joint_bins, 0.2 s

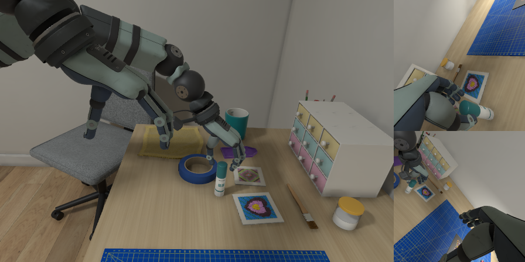R joints 152 10 57 100 59 -20 -2, 502 -44 1035, 0 0 -100, 100 0 0, 81, tips 13 -10 103, 18 89 104, 3 90 105, -11 90 102. L joints 119 -13 -30 67 -39 -9 10, 671 164 841, 0 1 -100, -94 34 0, 38, tips 13 -14 105, 18 -64 105, 4 -64 105, -10 -65 102. Torso joints 602. Camera 577 -349 1208, 5 88 -48, 100 -3 5

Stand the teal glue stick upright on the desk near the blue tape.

128 128 128 128 128 128 128 255 128 128 128 128 128 128 128 128 128 128 128 128 123 128 129 128 131 132 126 94 128 126 128 128 130 128 128 130 128 128 130 128 128
